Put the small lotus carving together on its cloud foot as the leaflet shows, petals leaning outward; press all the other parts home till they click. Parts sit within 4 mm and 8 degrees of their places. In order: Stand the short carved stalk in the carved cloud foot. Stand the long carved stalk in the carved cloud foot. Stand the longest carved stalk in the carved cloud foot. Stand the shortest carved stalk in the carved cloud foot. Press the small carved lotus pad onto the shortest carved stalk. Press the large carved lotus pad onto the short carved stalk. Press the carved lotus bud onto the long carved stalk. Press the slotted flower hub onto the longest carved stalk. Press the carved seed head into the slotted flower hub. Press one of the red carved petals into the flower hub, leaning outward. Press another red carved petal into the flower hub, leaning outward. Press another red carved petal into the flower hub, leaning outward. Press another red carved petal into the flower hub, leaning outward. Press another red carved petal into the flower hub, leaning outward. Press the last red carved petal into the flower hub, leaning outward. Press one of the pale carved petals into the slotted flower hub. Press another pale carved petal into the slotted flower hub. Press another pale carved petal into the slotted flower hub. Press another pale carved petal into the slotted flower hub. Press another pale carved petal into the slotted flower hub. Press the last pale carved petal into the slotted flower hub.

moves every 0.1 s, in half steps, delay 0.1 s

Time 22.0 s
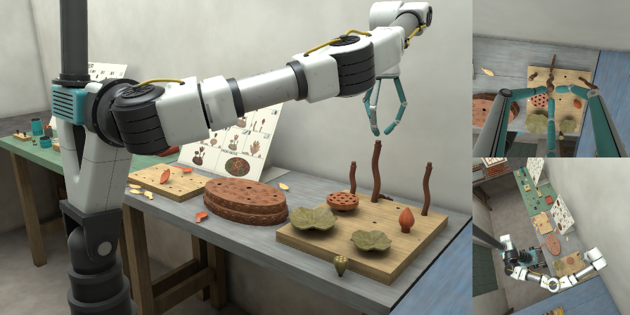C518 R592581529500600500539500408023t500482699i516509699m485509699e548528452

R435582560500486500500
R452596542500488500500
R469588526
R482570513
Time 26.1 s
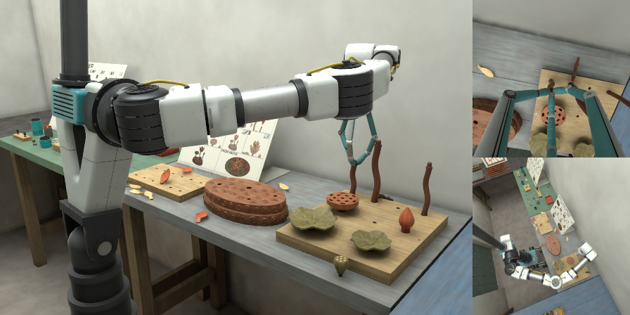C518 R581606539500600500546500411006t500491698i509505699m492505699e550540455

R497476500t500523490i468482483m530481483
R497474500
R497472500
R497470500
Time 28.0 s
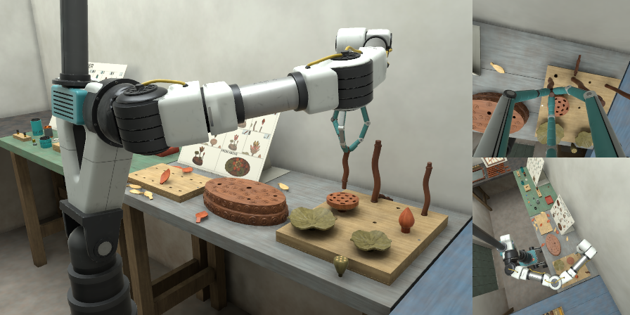C518 R574595540500600500546500411006t500491698i509505699m492505699e549535455

R345482518497504500500t500523491i466482482m531479482
R342482518
R341484519497504500500
R341484519
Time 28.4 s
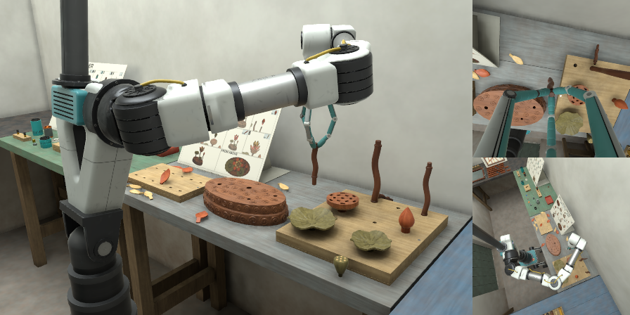C518 R550592543502600499544499410006t500491698i509505699m492505699e549532456

R342484518497504500500t500522491i467483483m530480483
R339486518499504501500
R339490518499504501500
R341492519497504500500
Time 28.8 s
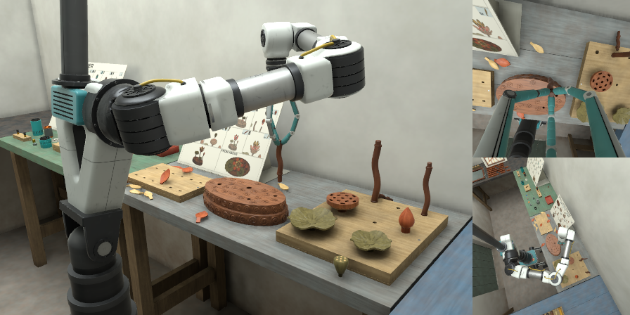C518 R525590547502600498542497409006t500491698i509505699m492505699e547530463

R341492519497504500500i469483483
R345494518497504500500e463480581
R356496516
R376500514499504501500
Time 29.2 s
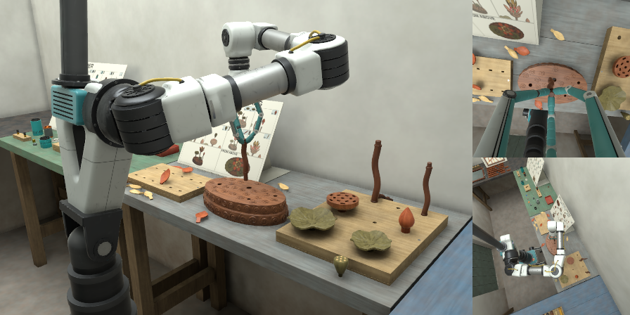C518 R499589550503600497540496408006t500491698i509505699m492505699e542527476

R410506509
R443512506
R472512502500500500500
R487512501
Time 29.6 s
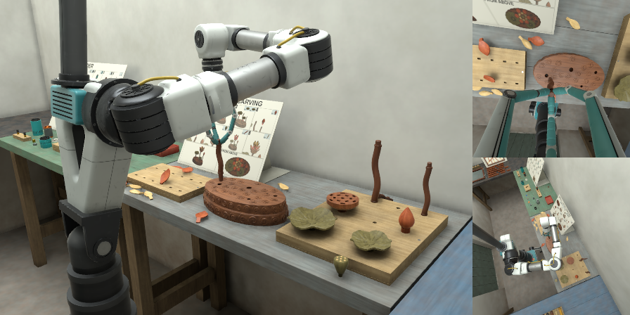C518 R483590552502600496538495408006t500491698i509505699m492505699e537525486

hold
hold
hold
hold
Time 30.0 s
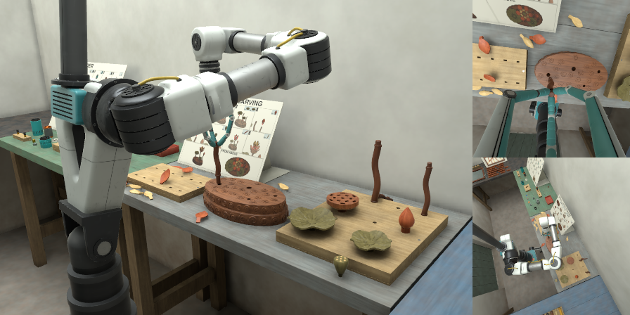C518 R482592552502600496539495408006t500491698i509505699m492505699e536526486

Ri468482483
hold
R497500500
hold
hold
hold
R497500500t500521492
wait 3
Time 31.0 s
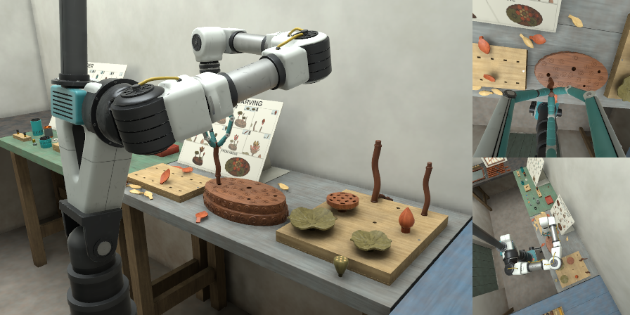C518 R482592552502600496539495408006t500491698i509505699m492505699e536526486

R497500503
R498500507t500521492i469483483m529481483
R501500513
R502500514
R502500514
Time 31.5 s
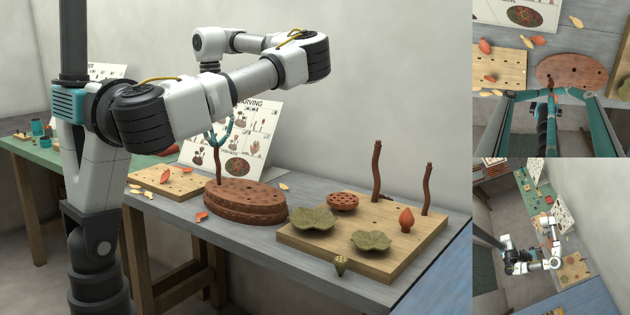C518 R482592553502600496538495408006t500491698i509505699m492504699e536526487

R502500514501500501500
R501500513
R500504508
R497508503
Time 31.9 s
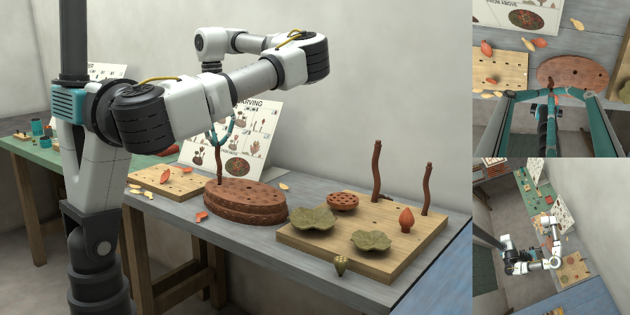C518 R483592555502600496538496408006t500491698i509505699m492504699e536527488

R496510501
R497512500
R497512500
R497512500
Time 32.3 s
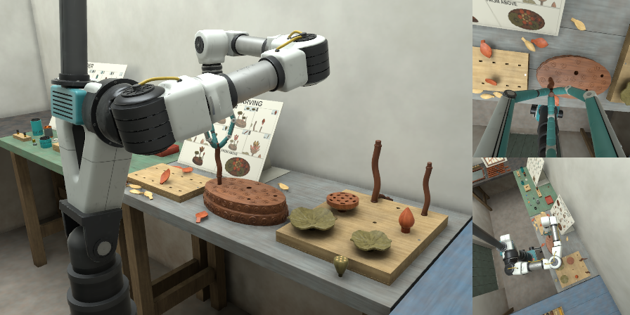C518 R483594555501600497539496408006t500491698i509505699m492504699e536527488

R497512500
R497512500
R497514500
R497514500
